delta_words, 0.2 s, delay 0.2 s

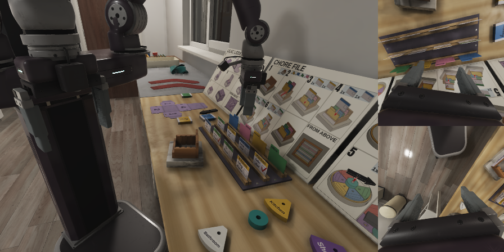R -192 161 310, 0 100 0, 62 0 79, 94. L 189 239 632, -1 100 0, 11 0 99, 80. Base. Camera 1140, 0 44 90, 100 0 0

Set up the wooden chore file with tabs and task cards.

R right 0 L right 9 down 31 away 12 ccw 15 tipright 1 B500500500
